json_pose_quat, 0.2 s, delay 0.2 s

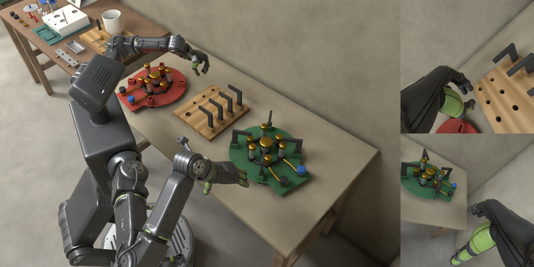R 297 -360 1154, 1 0 -100, 100 -1 1, 96, tips 15 -12 123, 21 106 124, 4 106 125, -13 107 122, -28 104 102. L 512 313 1023, 0 0 -100, -97 -24 0, 17, tips 15 -31 123, 24 -63 125, 6 -64 125, -10 -40 65, -22 -39 59. Base. Camera 42 -886 2082, 23 61 -76, 91 -41 -6
{"right": {"position": [0.297, -0.360, 1.154], "rotation": [0.001, 0.711, 0.703, 0.003], "gripper": 0.096, "thumb": [0.015, -0.012, 0.123], "index": [0.021, 0.106, 0.124], "middle": [0.004, 0.106, 0.125], "ring": [-0.013, 0.107, 0.122], "little": [-0.028, 0.104, 0.102]}, "left": {"position": [0.512, 0.313, 1.023], "rotation": [0.000, -0.786, 0.618, 0.002], "gripper": 0.017, "thumb": [0.015, -0.031, 0.123], "index": [0.024, -0.063, 0.125], "middle": [0.006, -0.064, 0.125], "ring": [-0.010, -0.040, 0.065], "little": [-0.022, -0.039, 0.059]}, "base": [0.000, 0.000, 0.000]}

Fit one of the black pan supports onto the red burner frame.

{"right": {"position": [0.298, -0.360, 1.154], "rotation": [0.000, 0.711, 0.704, 0.003]}, "left": {"position": [0.563, 0.205, 1.021], "rotation": [0.000, -0.809, 0.588, -0.002], "gripper": 0.020, "thumb": [0.015, -0.029, 0.124], "index": [0.024, -0.065, 0.125], "middle": [0.006, -0.065, 0.125], "ring": [-0.010, -0.040, 0.066], "little": [-0.021, -0.039, 0.060]}}
